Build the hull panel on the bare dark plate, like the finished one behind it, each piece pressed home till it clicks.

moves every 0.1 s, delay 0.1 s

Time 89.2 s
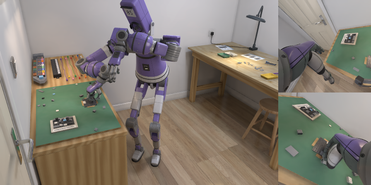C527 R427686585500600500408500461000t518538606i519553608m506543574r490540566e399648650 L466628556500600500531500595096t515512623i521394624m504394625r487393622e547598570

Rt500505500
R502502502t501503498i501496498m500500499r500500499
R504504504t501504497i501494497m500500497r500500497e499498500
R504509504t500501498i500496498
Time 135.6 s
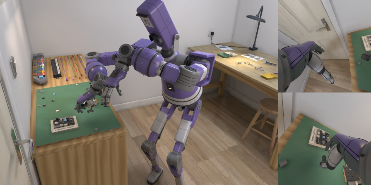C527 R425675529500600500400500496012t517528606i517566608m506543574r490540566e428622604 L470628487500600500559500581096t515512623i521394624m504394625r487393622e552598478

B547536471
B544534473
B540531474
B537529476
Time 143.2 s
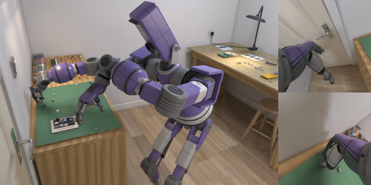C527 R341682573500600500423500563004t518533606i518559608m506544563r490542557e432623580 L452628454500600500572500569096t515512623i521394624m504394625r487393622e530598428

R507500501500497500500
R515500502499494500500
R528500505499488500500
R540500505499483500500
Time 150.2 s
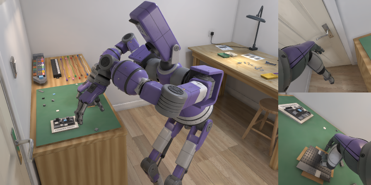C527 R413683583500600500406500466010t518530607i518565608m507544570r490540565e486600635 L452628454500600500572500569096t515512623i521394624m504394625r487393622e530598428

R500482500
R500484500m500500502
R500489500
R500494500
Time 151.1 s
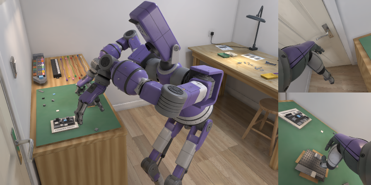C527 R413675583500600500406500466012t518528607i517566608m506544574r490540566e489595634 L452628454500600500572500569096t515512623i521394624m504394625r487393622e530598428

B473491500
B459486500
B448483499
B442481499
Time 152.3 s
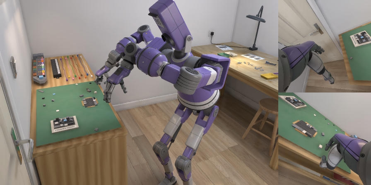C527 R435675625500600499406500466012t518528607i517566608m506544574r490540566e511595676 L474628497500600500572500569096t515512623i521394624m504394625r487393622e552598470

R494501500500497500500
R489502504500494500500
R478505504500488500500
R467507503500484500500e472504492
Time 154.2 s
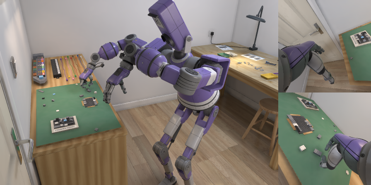C527 R407681628500600500432500427012t518528607i517566608m506544574r490540566e488609669 L474628496500600500572500569096t515512623i521394624m504394625r487393622e552598470

R508512489
R504511495
R501509499
R500506500
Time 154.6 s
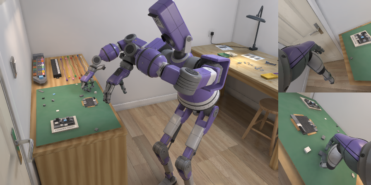C527 R410686624500600500433500426012t518528607i517566608m506544574r490540566e487609668 L474628496500600500572500569096t515512623i521394624m504394625r487393622e552598470

hold
hold
Rt500502500i500498500
Rt500505500i501495500
Ri501495500
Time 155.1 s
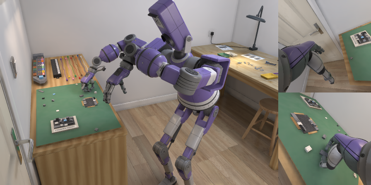C527 R410687624500600500433500426012t518528607i517566608m506544574r490540566e487610668 L474628496500600500572500569096t515512623i521394624m504394625r487393622e552598470

Ri501495500
Rt500502500i500495500
Ri500495500
Rt500498499i500499499
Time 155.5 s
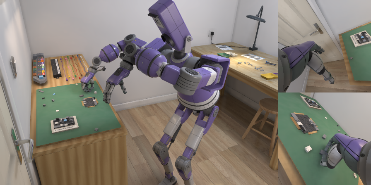C527 R409687624500600500433500426004t518533607i518559609m506544574r490540566e487610668 L474628496500600500572500569096t515512623i521394624m504394625r487393622e552598470

Rt500501498i500497498m500500499r500500499
Rt500503498m500500497r500500497
Rt501505498i501496498
Rt500505498i501494498m500500497r500500497
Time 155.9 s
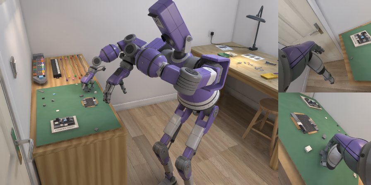C527 R410687624500600500433500426004t518532606i518559608m507544572r490540564e487610668 L474628496500600500572500569096t515512623i521394624m504394625r487393622e552598470

R500497500i501494497m500500497r500500497
R500493500m500500497
R500487500m500500497r500500497
R500482500
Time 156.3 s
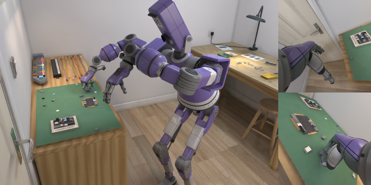C527 R410685624500600500433500426004t518532607i518559608m507544568r490540561e487609668 L474628496500600500572500569096t515512623i521394624m504394625r487393622e552598470

R500485500m500500497r500501497
hold
Rm500500497r500501498
hold
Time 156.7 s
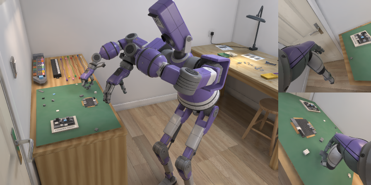C527 R410680624500600500433500426004t518532607i518559608m507544565r490541557e489608669 L474628496500600500572500569096t515512623i521394624m504394625r487393622e552598470

hold
R501500495500502500500m500501499r500502499
R502500488500504499500
R504500477500508499500
R506501468499512499500
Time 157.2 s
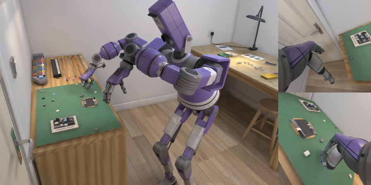C527 R410680622500600500431500428005t518532607i518559608m507545563r490543556e489607669 L474628496500600500572500569096t515512623i521394624m504394625r487393622e552598470

R509501459499516499500e491497494
R511501452498518498500
R510502451498518498500
R509504454498518498500
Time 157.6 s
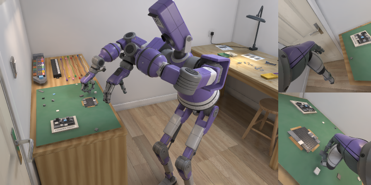C527 R414681606503600499418501443005t518532607i518559608m507545563r490543556e485606667 L474628496500600500572500569096t515512623i521394624m504394625r487393622e552598470

R507504462498515500500
R505505471499512500500
R503506484499507500500
R501505493
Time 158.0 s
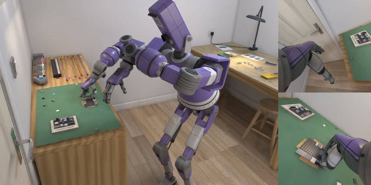C527 R417683590503600496408502462005t518532607i518559608m507545563r490543556e478610662 L474628496500600500572500569096t515512623i521394624m504394625r487393622e552598470

R501504499500501500500
hold
hold
hold
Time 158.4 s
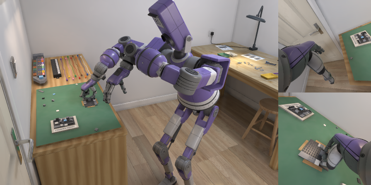C527 R418684589503600496407502464005t518532607i518559608m507545563r490543556e477611660 L474628496500600500572500569096t515512623i521394624m504394625r487393622e552598470

R500500500
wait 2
R500502500501500499500
R501504500501501498500
R501504500
R500503500
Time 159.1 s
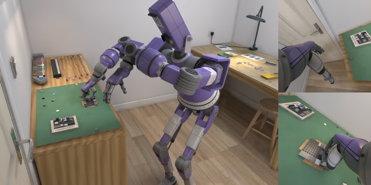C527 R418685589505600496406503465005t518532607i518559608m507545563r490543556e476612660 L474628496500600500572500569096t515512623i521394624m504394625r487393622e552598470

hold
hold
R499502499
R498502499
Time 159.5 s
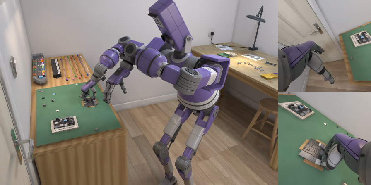C527 R418685589505600496406503465005t518532607i518559608m507545563r490543556e476612660 L474628496500600500572500569096t515512623i521394624m504394625r487393622e552598470

hold
R498501500
hold
hold
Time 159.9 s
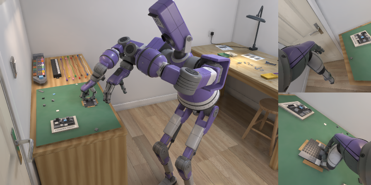C527 R417685588505600496406503465005t518532607i518559608m507545563r490543556e476612660 L474628496500600500572500569096t515512623i521394624m504394625r487393622e552598470

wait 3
R501500500
R501499500501502500500
R502499501
R502500501
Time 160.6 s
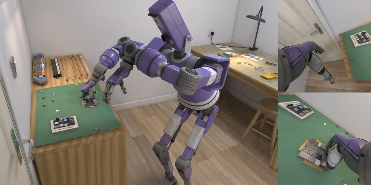C527 R418685588505600497406503467005t518532607i518559608m507545563r490543556e476612660 L474628496500600500572500569096t515512623i521394624m504394625r487393622e552598470

R502501501
R501502500
hold
R499501500
R499501499
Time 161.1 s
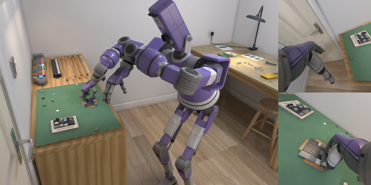C527 R418685589504600497406503467005t518532607i518559608m507545563r490543556e476612660 L474628496500600500572500569096t515512623i521394624m504394625r487393622e552598470

R498501499
hold
R498501499
hold
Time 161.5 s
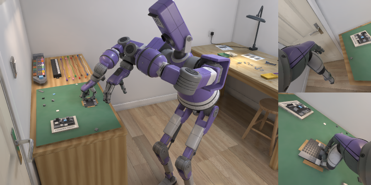C527 R418685588504600497406503467005t518532607i518559608m507545563r490543556e476612659 L474628496500600500572500569096t515512623i521394624m504394625r487393622e552598470

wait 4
R500500501
R501499501
R502499501
R502500500
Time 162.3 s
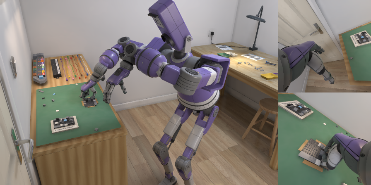C527 R418685588505600497406503467005t518532607i518559608m507545563r490543556e476612659 L474628496500600500572500569096t515512623i521394624m504394625r487393622e552598470

R502501500
R501502500
hold
R499501500
hold
R498501500
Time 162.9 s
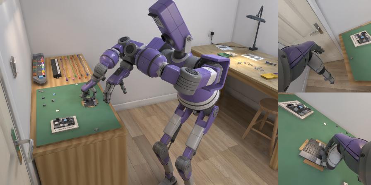C527 R418685589504600497406503467005t518532607i518559608m507545563r490543556e476612660 L474628496500600500572500569096t515512623i521394624m504394625r487393622e552598470

R498501499
R498501499
hold
hold
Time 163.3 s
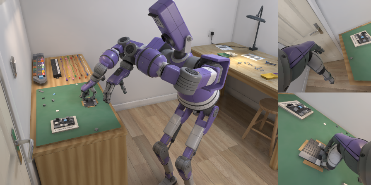C527 R417685588504600497406503467005t518532607i518559608m507545563r490543556e476612659 L474628496500600500572500569096t515512623i521394624m504394625r487393622e552598470

hold
Rt500505496i501495498
hold
hold
hold
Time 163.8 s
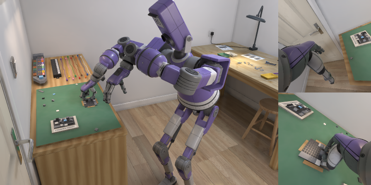C527 R417685588504600497406503467005t518533607i518559608m507545563r490543556e475612659 L474628496500600500572500569096t515512623i521394624m504394625r487393622e552598470

hold
hold
R499501500
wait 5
R500500500
R501499501500501499500
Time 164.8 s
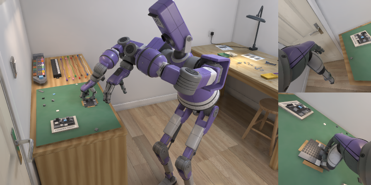C527 R417685588504600497406503467004t518533606i518559608m507545563r490543556e475612659 L474628496500600500572500569096t515512623i521394624m504394625r487393622e552598470

R502498501
R501497501
hold
R500499500
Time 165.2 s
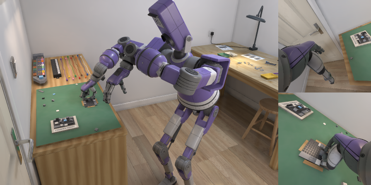C527 R418685588505600497406504467004t518533606i518559609m507545563r490543556e476612660 L474628496500600500572500569096t515512623i521394624m504394625r487393622e552598470

hold
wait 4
R500502500500499501500
R501503500500498502500
R501504500
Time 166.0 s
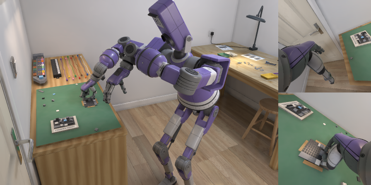C527 R418685588505600497406504467004t518533606i518559609m507545563r490543556e476612660 L474628496500600500572500569096t515512623i521394624m504394625r487393622e552598470

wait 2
R499502500
hold
R498501499t499504498i501493496
hold
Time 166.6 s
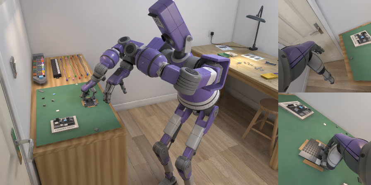C527 R418685588503600497406502466004t518533606i518559609m507545563r490543556e476612660 L474628496500600500572500569096t515512623i521394624m504394625r487393622e552598470

R498501499
hold
R499501500
hold
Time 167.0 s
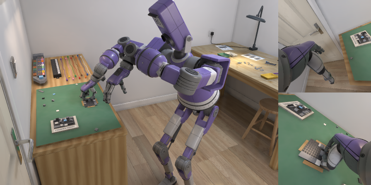C527 R417685588503600497406502466005t517533607i518559608m507545563r490543556e476612659 L474628496500600500572500569096t515512623i521394624m504394625r487393622e552598470

hold
hold
R500500501500503500500
R501499501500506500500
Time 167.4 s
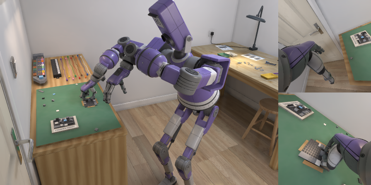C527 R417685588503600497406502466005t517532607i518559608m507545563r490543556e476612659 L474628496500600500572500569096t515512623i521394624m504394625r487393622e552598470

R502499501500505500500
R502500500
R501501500
R501502500
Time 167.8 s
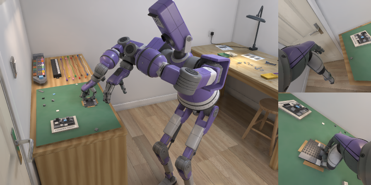C527 R418685589503600497404502471005t517533607i518559608m507545563r490543556e476612659 L474628496500600500572500569096t515512623i521394624m504394625r487393622e552598470

hold
R500501500
R499501500
R498501499
hold
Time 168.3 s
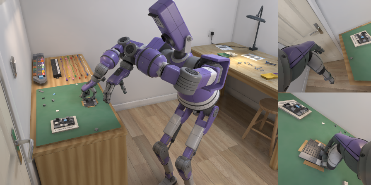C527 R418685588503600497404502471005t517532607i518559608m507545563r490543556e476612659 L474628496500600500572500569096t515512623i521394624m504394625r487393622e552598470

R498501499
hold
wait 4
R500500500500501499500
R501499500500502499500
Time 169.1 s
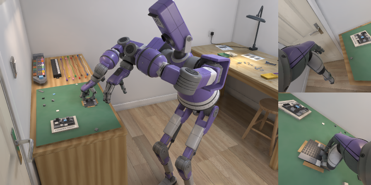C527 R417685588503600497404502471005t517532607i518559608m507545563r490543556e475612659 L474628496500600500572500569096t515512623i521394624m504394625r487393622e552598470

R502499501
R502500501
R501501501
R501502500
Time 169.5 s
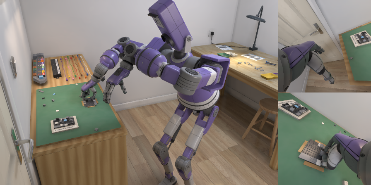C527 R418685588504600497404503473005t517533607i518559608m507545563r490543556e475612659 L474628496500600500572500569096t515512623i521394624m504394625r487393622e552598470

R500502500
hold
R499501500
hold
R498501499
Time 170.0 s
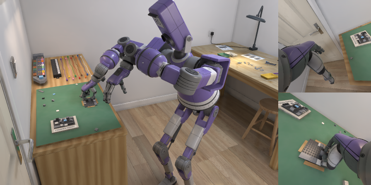C527 R418685588503600497404502473005t517532607i518559608m507545563r490543556e475612659 L474628496500600500572500569096t515512623i521394624m504394625r487393622e552598470

R498501499
hold
Rt501505497i501494498
hold
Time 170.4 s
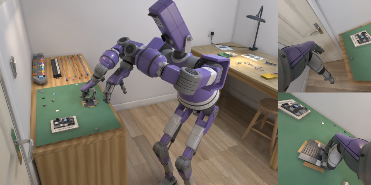C527 R417685588503600497404502473005t517532607i518559608m507545563r490543556e475612659 L474628496500600500572500569096t515512623i521394624m504394625r487393622e552598470

hold
hold
R500500500
R501499500
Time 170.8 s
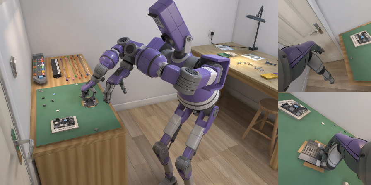C527 R417685588503600497404502473005t517532607i518559609m507545563r490543556e475612659 L474628496500600500572500569096t515512623i521394624m504394625r487393622e552598470

R501498501
R501497501
hold
hold
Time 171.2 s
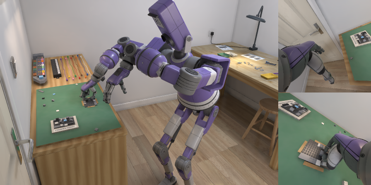C527 R418685588504600497404503473005t517533607i518559609m507545563r490543556e475612659 L474628496500600500572500569096t515512623i521394624m504394625r487393622e552598470

hold
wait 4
R500501500500497501500
R501503500500495502500
R501503501500496502500
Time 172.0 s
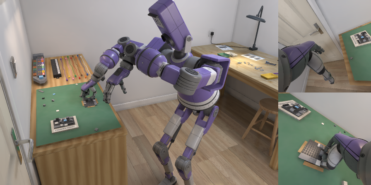C527 R418685588503600497404502471005t517533607i518559609m507545563r490543556e476612659 L474628496500600500572500569096t515512623i521394624m504394625r487393622e552598470

R500503500
hold
R499501499
hold
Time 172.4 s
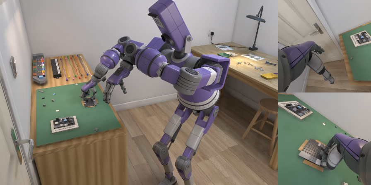C527 R418685589501600497405500468005t517533607i518559609m507545563r490543556e476612660 L474628496500600500572500569096t515512623i521394624m504394625r487393622e552598470

R499501499
R498501500
R498501500
hold
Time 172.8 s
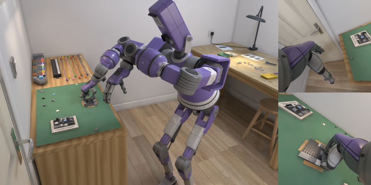C527 R417685588501600497405500468005t517532607i518559609m507545563r490543556e476612660 L474628496500600500572500569096t515512623i521394624m504394625r487393622e552598470

hold
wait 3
R499502500t501509495i502491494m500500501r500499501
R499503500
R500502500t500503499i500497499r500500501
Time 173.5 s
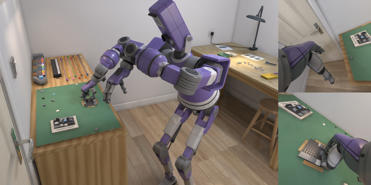C527 R417685588501600497405500468005t518532607i518558609m507545563r490543556e476612660 L474628496500600500572500569096t515512623i521394624m504394625r487393622e552598470

R500501500t500499500i500501500m500500499r500501499
R500498500502500500500t500498500i500502500m500500499
R500496500503500501500t500498500i500503500
R500496499502500502500t500498500i499504500m500499502r500499502
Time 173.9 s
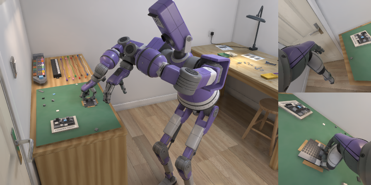C527 R417685588501600498405500468007t517531607i518560609m507545563r490544556e476612660 L474628496500600500572500569096t515512623i521394624m504394625r487393622e552598470

R500498499501500501500t500501500m500499506r500499505
Rm500498507r500499505
Rt500503499i501496499m500500509r500498508
Rt500505499i501494499
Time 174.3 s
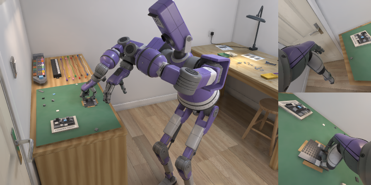C527 R417684588500600500405500468007t517531607i518563609m507543569r490542561e475612659 L474628496500600500572500569096t515512623i521394624m504394625r487393622e552598470

hold
Rt500503500i500495500
Ri500495500
Rt500501500i501495500
